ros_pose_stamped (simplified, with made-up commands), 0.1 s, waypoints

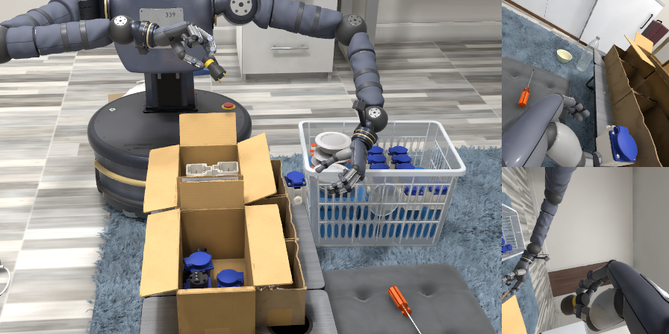R 409 119 632, 59 62 -51, -38 78 51, 14, tips 16 31 124, 26 59 126, 6 61 125, -10 43 56, -22 42 51. L 502 425 331, 14 -87 -48, -94 -27 22, 60, tips 15 -9 124, 24 -84 125, 6 -84 125, -10 -40 66, -21 -39 59. Camera 1984 111 1254, -86 7 -51, 7 100 1
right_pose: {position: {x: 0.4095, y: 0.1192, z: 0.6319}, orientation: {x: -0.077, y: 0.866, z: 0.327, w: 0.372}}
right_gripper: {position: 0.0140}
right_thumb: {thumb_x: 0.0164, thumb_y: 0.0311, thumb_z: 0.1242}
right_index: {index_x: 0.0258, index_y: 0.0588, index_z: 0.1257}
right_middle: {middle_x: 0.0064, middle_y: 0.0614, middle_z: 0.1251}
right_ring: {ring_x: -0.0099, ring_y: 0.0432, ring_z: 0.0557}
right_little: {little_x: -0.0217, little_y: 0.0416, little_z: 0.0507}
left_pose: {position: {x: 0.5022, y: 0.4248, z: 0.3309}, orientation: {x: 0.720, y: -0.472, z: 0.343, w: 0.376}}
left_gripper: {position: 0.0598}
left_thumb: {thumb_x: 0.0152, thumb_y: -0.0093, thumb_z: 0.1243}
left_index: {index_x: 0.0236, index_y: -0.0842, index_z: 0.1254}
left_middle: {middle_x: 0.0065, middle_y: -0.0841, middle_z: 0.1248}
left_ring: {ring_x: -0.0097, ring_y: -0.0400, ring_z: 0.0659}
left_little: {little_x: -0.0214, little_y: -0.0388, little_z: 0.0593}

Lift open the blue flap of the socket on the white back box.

right_pose: {position: {x: 0.4102, y: 0.1191, z: 0.6317}, orientation: {x: -0.077, y: 0.866, z: 0.326, w: 0.372}}
right_gripper: {position: 0.0005}
right_thumb: {thumb_x: 0.0202, thumb_y: 0.0650, thumb_z: 0.1092}
right_index: {index_x: 0.0208, index_y: 0.0409, index_z: 0.1177}
right_middle: {middle_x: 0.0052, middle_y: 0.0436, middle_z: 0.1161}
right_ring: {ring_x: -0.0100, ring_y: 0.0435, ring_z: 0.0555}
right_little: {little_x: -0.0213, little_y: 0.0416, little_z: 0.0507}
left_pose: {position: {x: 0.4987, y: 0.4184, z: 0.3246}, orientation: {x: 0.674, y: -0.505, z: 0.378, w: 0.383}}
left_gripper: {position: 0.0608}
left_thumb: {thumb_x: 0.0152, thumb_y: -0.0095, thumb_z: 0.1244}
left_index: {index_x: 0.0236, index_y: -0.0834, index_z: 0.1253}
left_middle: {middle_x: 0.0064, middle_y: -0.0842, middle_z: 0.1248}
left_ring: {ring_x: -0.0097, ring_y: -0.0400, ring_z: 0.0660}
left_little: {little_x: -0.0211, little_y: -0.0388, little_z: 0.0594}
